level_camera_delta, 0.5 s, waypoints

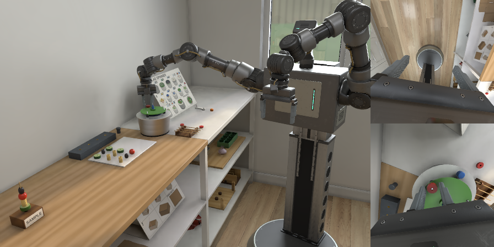R -251 589 1954, 0 100 0, 98 0 20, 34. L 337 443 1232, 0 100 0, -77 0 64, 110. Base. Camera 743, -1 34 94, 100 4 0

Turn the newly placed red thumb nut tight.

R500500499500367500500 L500500500 B500500500
